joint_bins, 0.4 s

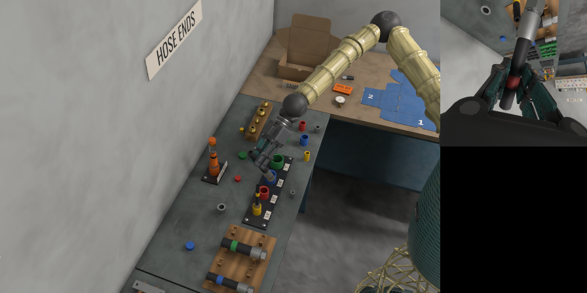R joints 119 59 56 122 -82 -23 19, 709 -125 301, 42 67 -62, -70 67 26, 21. Torso joints 714. Base. Camera 555 838 1388, 20 -66 -72, -97 -25 -4

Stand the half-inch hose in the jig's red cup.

95 157 137 132 151 165 39 0 126 128 128 128
